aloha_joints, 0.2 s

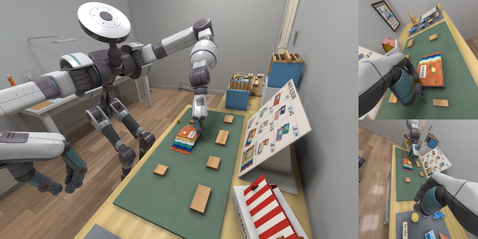R joints 129 74 -73 82 120 -91 -57, 696 -532 224, -1 0 -100, 34 94 -1, 4, tips 22 46 153, 29 71 155, 6 70 154. L joints 151 37 -123 113 85 -32 26, 715 3 42, 1 1 -100, -60 80 0, 5, tips 25 -40 133, 27 -74 135, 9 -55 78. Torso joints 274. Camera 1048 -542 506, -54 65 -53, 80 60 -7
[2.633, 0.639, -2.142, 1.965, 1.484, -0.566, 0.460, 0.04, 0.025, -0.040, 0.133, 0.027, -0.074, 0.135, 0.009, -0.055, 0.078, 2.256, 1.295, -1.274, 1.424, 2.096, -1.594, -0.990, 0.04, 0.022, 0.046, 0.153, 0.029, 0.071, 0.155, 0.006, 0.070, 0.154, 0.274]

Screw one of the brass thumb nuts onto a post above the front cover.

[2.502, 0.687, -1.982, 1.899, 1.724, -0.645, -0.012, 0.00, 0.026, -0.052, 0.129, 0.029, -0.062, 0.130, 0.009, -0.055, 0.079, 2.259, 1.294, -1.273, 1.423, 2.096, -1.597, -0.988, 0.03, 0.021, 0.046, 0.153, 0.029, 0.070, 0.155, 0.006, 0.070, 0.154, 0.273]
